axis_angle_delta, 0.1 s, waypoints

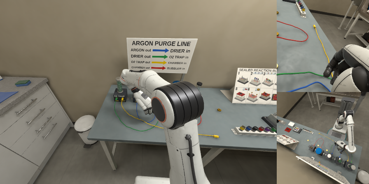R 548 101 930, 20 -16 -97, -66 -75 -1, 24, tips 23 34 155, 24 98 157, 9 62 105, -14 57 94, -31 55 85. Base. Camera 28 162 1491, 79 4 -62, 6 -100 0

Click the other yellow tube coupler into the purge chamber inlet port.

position: -0.9 -3.1 0.0; rotation: -0.13 0.18 -0.97 3.9; gripper: 2.6; thumb: 0.0 0.0 0.0; index: 0.0 0.0 0.0; middle: 0.0 0.0 0.0; ring: 0.0 0.0 0.0; little: 0.1 0.0 -0.1
base: 0.0 0.0 0.0
